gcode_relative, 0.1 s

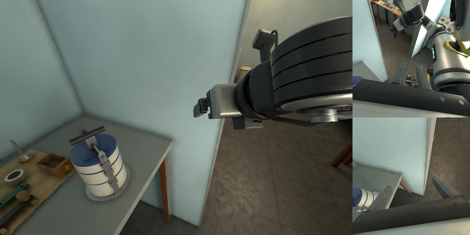R 400 -130 290, 76 2 -65, 3 -100 0, 106. L 205 154 373, 7 -88 -47, -100 -8 0, 27. Base. Head -4 34. Camera 128 -6 461, 83 -6 -56, -7 -100 0

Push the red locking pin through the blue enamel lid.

M2
